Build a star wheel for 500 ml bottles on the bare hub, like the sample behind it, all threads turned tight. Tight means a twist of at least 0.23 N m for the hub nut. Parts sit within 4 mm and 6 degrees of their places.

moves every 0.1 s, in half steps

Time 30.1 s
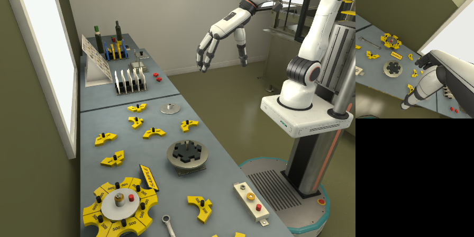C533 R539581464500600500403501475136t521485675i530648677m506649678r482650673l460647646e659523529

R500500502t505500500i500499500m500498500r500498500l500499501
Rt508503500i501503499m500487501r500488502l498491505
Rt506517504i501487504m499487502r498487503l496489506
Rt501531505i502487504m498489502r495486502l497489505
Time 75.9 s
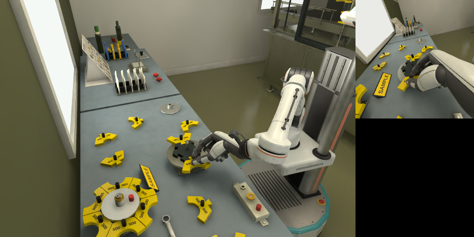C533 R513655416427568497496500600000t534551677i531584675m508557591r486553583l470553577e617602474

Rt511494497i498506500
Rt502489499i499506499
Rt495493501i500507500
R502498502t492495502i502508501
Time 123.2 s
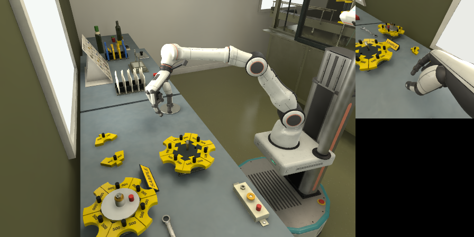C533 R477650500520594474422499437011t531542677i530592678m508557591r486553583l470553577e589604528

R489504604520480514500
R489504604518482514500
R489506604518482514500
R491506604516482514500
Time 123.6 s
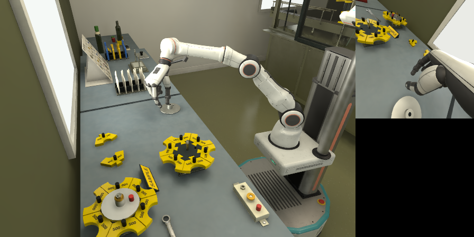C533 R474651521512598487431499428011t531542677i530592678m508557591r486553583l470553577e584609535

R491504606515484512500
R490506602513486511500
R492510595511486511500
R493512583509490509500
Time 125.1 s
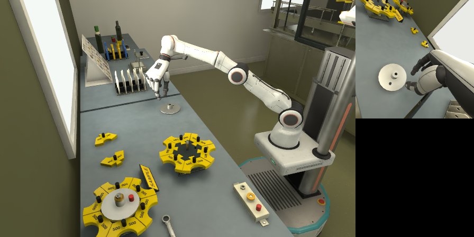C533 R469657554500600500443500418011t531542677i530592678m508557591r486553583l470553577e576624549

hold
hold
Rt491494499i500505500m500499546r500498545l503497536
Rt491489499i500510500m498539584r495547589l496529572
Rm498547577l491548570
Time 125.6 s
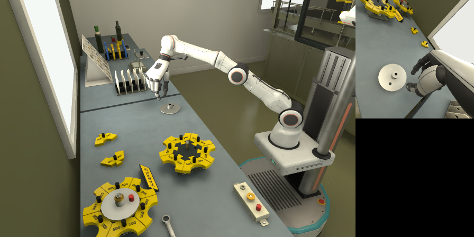C533 R469657554500600500443500418018t524537677i530596678m508556638r486552631l472550616e576624549

Ri500506500m498544539r496549540l490549538
Rt499498500m499518509r500518506l496525509
Rl498513502
R508498495
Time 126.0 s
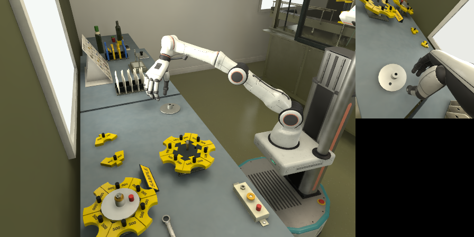C533 R469657554500600500443500418049t522531677i530602678m505601678r482602672l462601655e576624549

R517504488
R530508479
R539514472
R545516467500502502500
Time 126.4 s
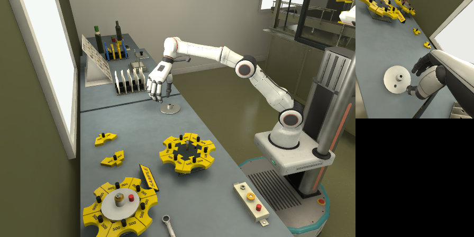C533 R474660550500600500443500418050t522531677i530602678m505602678r482603672l461605655e585611544

R541522472
R534524476
R524526483
R515518490
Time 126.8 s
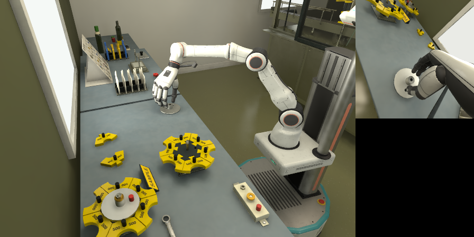C533 R482665545499600500442500419050t522531677i530602678m505602678r482603672l461606655e594602540

R508510495
hold
hold
hold
Rt500506500i500495500m500495500r500496500l500495500
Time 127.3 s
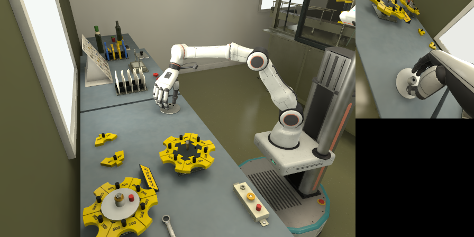C533 R482667544500600500442500419050t522531677i530602678m505602678r482603672l461605655e595601540

hold
R502500500t500506500i500495500m500494500r500496500l500495500
Rt500505500i500495500m500494500r500496500l500495500
Ri500495500m500494500r500496500l500495500
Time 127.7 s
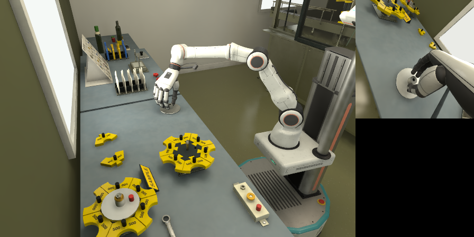C533 R482667544500600500442500419035t522539677i530595678m505594678r482597672l461598655e595601540

Rt500504500i500495500m500494500r500496500l500495500
Rt500504500i500495500m500494500r500496500l500495500
Rt500504500i500495500m500494500r500496500l500495500
Rt500499500i500495500m500494500r500496500l500495500
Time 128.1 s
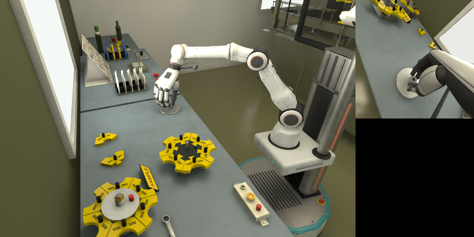C533 R482667544500600500442500419025t522542677i530589678m505587678r482592672l461592655e595601540

Ri500494500m500494500r500496500l500495500
Ri500497500m500500499r500496500l500495500
Rt500514497i500496498m501498498r500492500l500494500
Rt502526493i499492497m501496498r500492500
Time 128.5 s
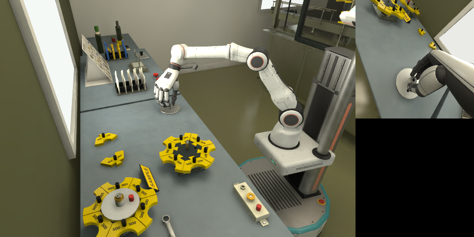C533 R482667544500600500442500419022t522542677i530586678m506585678r482585672l460585655e595601540

Rt502526493i499491497m501494498
Rt502520494
Rt501519494i499489496m500492496
Rm500491497
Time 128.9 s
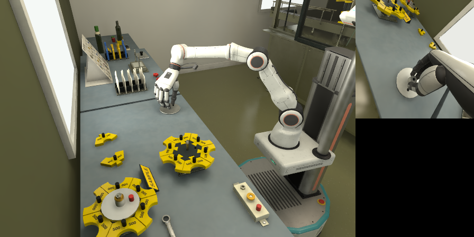C533 R482667544500600500442500419020t522544676i530587678m506586678r482581672l460584655e595601540

R502496500
R504484500
R504468498
R504444483500504500500t501521493i500488496
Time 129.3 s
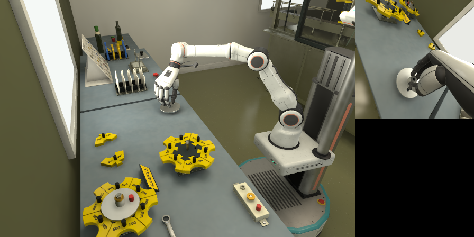C533 R482664544500600500442500419020t522545676i530587678m505585679r482581672l460584655e595601539

R508426465500508500500t501523493i500486496m501491496
R514428438500512500500t502526491i499485495m501490495
R518440418500514500500t502527491i499484495m501489495
R520454405500516500500
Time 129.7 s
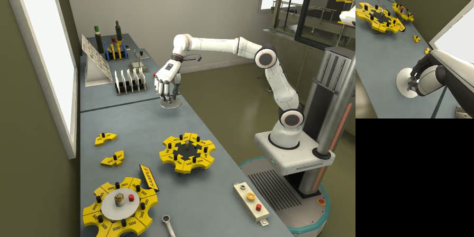C533 R485649529500600500434500425020t522545676i530587678m506585678r482581672l460584655e602596533

R522462401500516500500
R523468397498518500500
R523472397498520502500
R523472397500520502500
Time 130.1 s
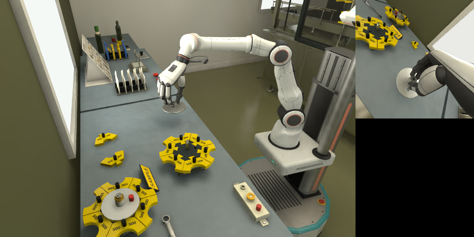C533 R490643507501600500424500436020t522545676i531587678m506585678r482581672l460584655e613590525

R523470397500518500500
R521472397498520500500
R522472399498520502500
R524472399498520502500
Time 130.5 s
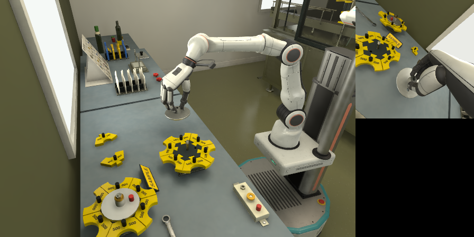C533 R495638484501600500415501448020t522545676i531587678m506585678r482581672l460584655e621587519

R522470399498520500500
R521470397498520500500
R522474399498518502500
R524474401498516502500
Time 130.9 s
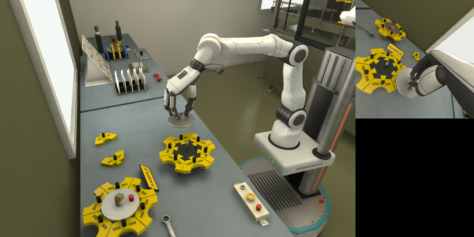C533 R499633461500600500408500461020t522545676i531587678m506585678r482581672l460584655e624586514

R522474401498516500500
R522478401498514500500
R520486405498512500500
R518500424498510500500
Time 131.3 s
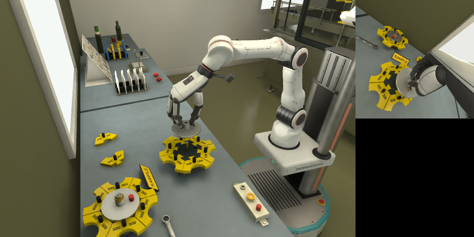C533 R504629440500600500404500472020t522545676i531587678m506585678r482581672l460584655e621588508

R512512444498506500500
R507516471498502500500
R503514494
R502508504
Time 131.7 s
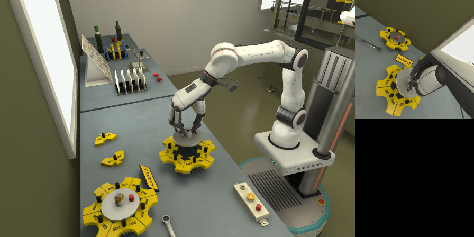C533 R505633434500600499404500474020t522545676i531587678m506585678r482581672l460584655e620589505

Rm501488495
hold
hold
hold
R502496502500502500500
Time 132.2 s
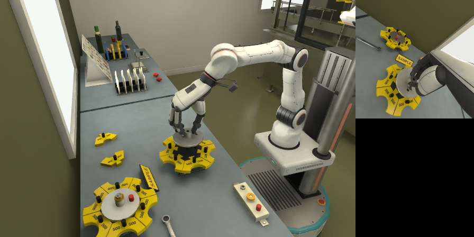C533 R505634434500600499404500474020t522545676i531587678m506585678r482581672l460584655e620589505

R502498502
R502502502500500502500
R502504502502498502500
R502504502502498502500
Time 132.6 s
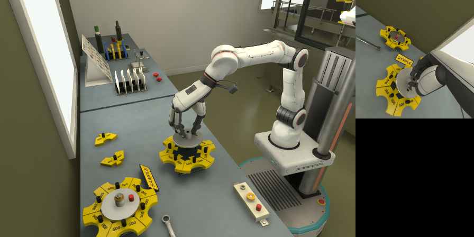C533 R505635434499600500404499474020t522545676i531587678m506585678r482581672l460584655e621589505

R502506500
R502506502500500502500
R502506502
R502504502
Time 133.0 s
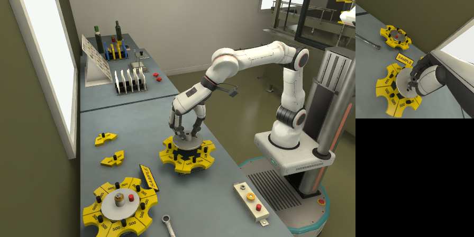C533 R505637434498600500404498474020t522545676i531587678m506585678r482581672l460584655e621588505

R502506502
R502506502
R502502504
hold
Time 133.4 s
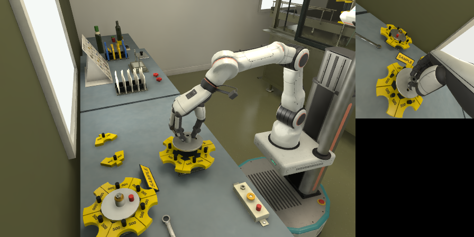C533 R505639434498600500404498473020t522545676i531587678m506585678r482581672l460584655e622588505

Rm500487494
R502496502
hold
hold
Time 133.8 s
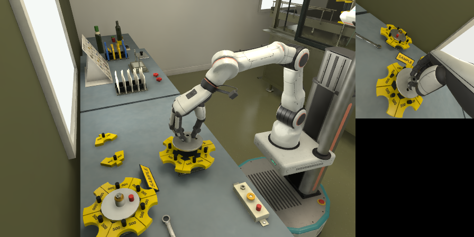C533 R505639434498600500404498473019t523545676i531586678m505585678r482581672l460584655e622588505

hold
R501496506
hold
hold
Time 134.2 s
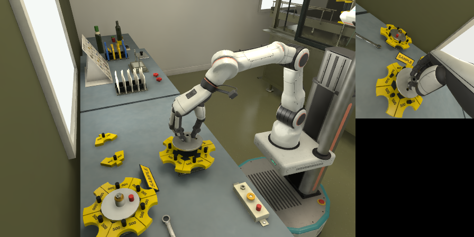C533 R505639434498600500404498473019t523545676i531586678m505585678r482581672l460584655e622588506

R502496504
Rt501526492m502487494
R502498504
R502508504
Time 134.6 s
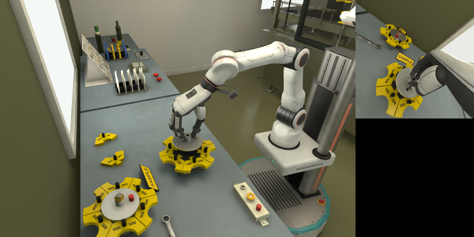C533 R505639434498600500404498473019t523545676i531586678m505585678r482581672l460584655e622588506

R502518504
R502526504
R502530504
R500530504
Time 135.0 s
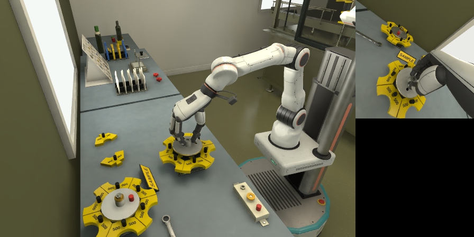C533 R505645434498600500404498473019t524546676i531587678m506585678r482581672l460584655e622588506

R500526504
R502518504t499525491
R502510504
R502504504
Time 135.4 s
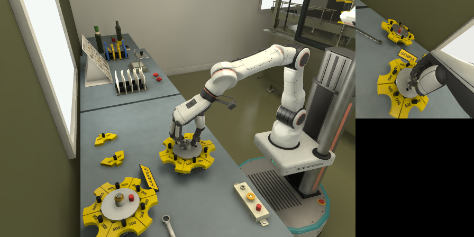C533 R505649434498600500404498473019t524546676i531587678m506585678r482581672l460584655e622588506

hold
hold
R502500504500498500500
R502500504500494500500
R502498504500492500500
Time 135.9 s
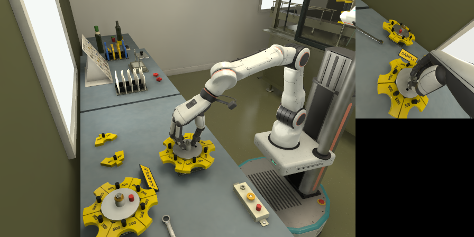C533 R505649434498600500404498471019t524546676i531587678m506585678r482581672l460584655e623588506

R500498504500492500500
R501500506500492500500
hold
hold
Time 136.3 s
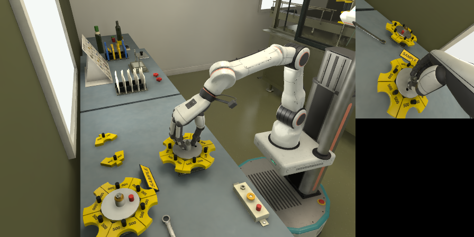C533 R505649434498600500406498467019t524546676i531587678m506585678r482581672l460584655e623588507

R502500504t498519494i498488496m501490495
R502498504t499506499i499496499m500496499
Rt500499500i500501500m500501500r500501500l500501500
Rt500499500m500501500r500502500l500502500
R502492504498500498500t500498500i500501500m500502500r500503500l500503500
R503480506496502498500t500498500i500502500m500502500r500503500l500503500
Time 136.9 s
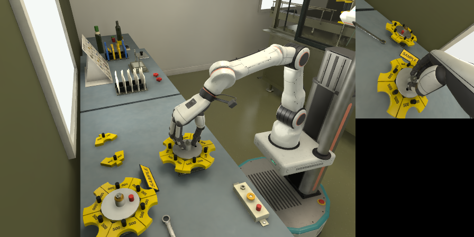C533 R505649434498600500406498467023t524543677i531589679m505587678r482582672l460585655e623588507

R507462507492506497500t500495499i500505499m500507499r500507500l500507500
R517452508487510495500t499490500i499511499m500512499r500516500l499516500
R536460514485510493500t498486500i499514500m500515500l500518500
R550476519485510493500t498490500i499510500r500513500l501514500
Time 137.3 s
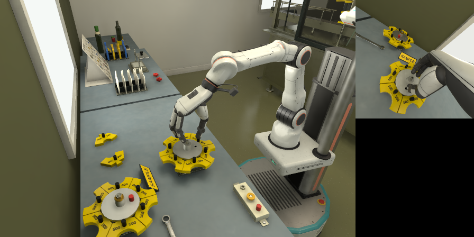C533 R509640435501600491404499473045t523534676i530600678m505599678r482597672l460601655e626586510

R552486519487510495500r500508500l501508500
R546492515492508497500
R531496509494504497500l500501500
R519498506
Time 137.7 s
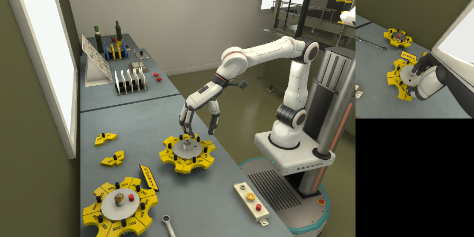C533 R518638438503599483402499478055t522529676i530605678m505604678r482605672l461608655e636584515

hold
hold
hold
hold
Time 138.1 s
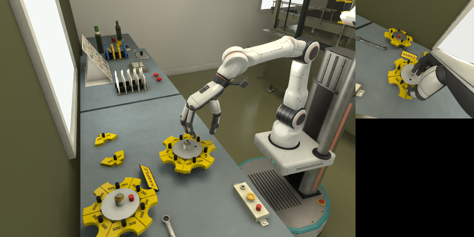C533 R519638438504598483402500478055t521528676i530605678m505604678r482605672l461608655e636584516

R502498502500502500500t509508501i500493501m500492500r500493501l500491500
Rt509513501i500494501m499494501r498491500l499488500
Ri500494501m500488496r498488497l500488500
Rt502507500i500492499m501488496r499488497l500489499
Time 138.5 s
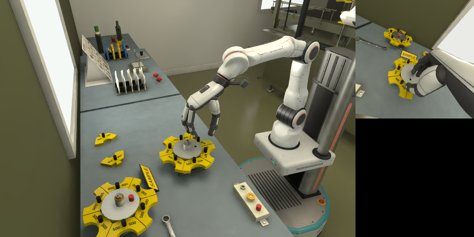C533 R519638438503598483402500479037t530539677i530599679m505597678r481596672l460597655e636584516

Rm502488495r501488496l501489498
Rm501489495r502489496l501489498
Rm501489495r502489495l502490497
Rm500489494r501489495l503490497
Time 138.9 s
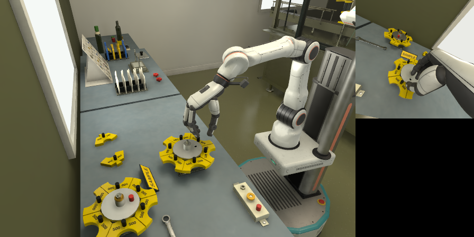C533 R519638438504599483402500479024t530542677i530592678m506581671r482581666l461583653e636584516

Rm500489494r501489495l504491497
Rm500490493r501490494l504491496
Rm501490493r502490494l504491496
Rm501490493r502490493l503491496
